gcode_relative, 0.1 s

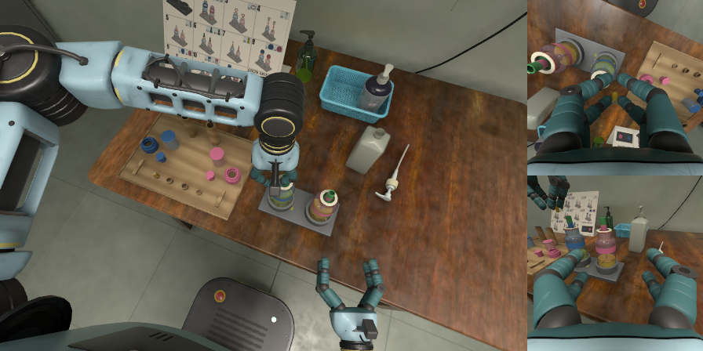R 324 -189 131, 94 33 -7, 33 -94 -1, 81, tips 18 -49 131, 19 49 131, -19 49 131, -19 -49 131. L 435 20 207, 0 0 -100, -30 95 0, 5, tips 19 10 132, 19 -11 131, -19 -12 132, -19 11 132. Base. Camera 211 -41 711, 39 14 -91, 36 -93 1

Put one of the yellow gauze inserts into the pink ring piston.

T2 G91 G1 X5.4 Y-19.3 Z11.8 A0.2 B-0.2 C1.7 S4.8
